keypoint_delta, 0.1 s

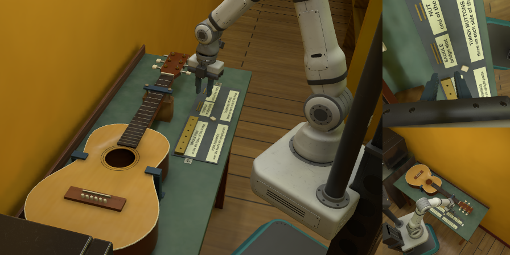R 86 849 1309, 0 100 0, 89 0 -46, 29. Base. Camera 940, 3 61 79, 100 -5 0

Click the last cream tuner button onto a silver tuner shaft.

R514515485505500508496500494 B500500500
